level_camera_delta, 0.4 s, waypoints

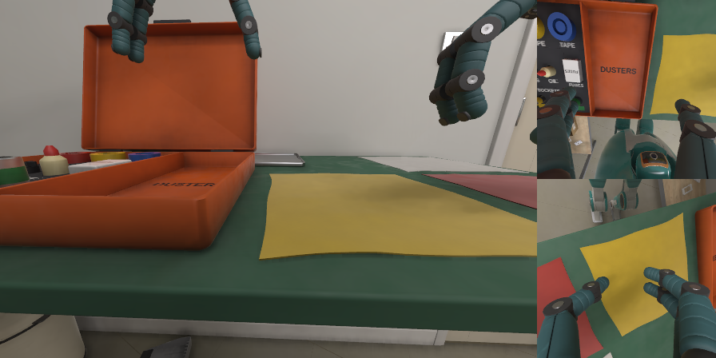R 199 -15 157, -32 95 -2, -91 -30 28, 46, tips 0 -32 146, 12 31 146, -12 31 146. L -92 -102 243, -1 100 0, 100 1 -3, 126, tips 0 75 145, 12 -74 147, -12 -74 147. Base. Head 12 14. Camera 980, 0 25 97, 100 0 0

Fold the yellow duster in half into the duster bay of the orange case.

R446494475507472462501t500499500i500500500m500500500 L500500500 B500500500
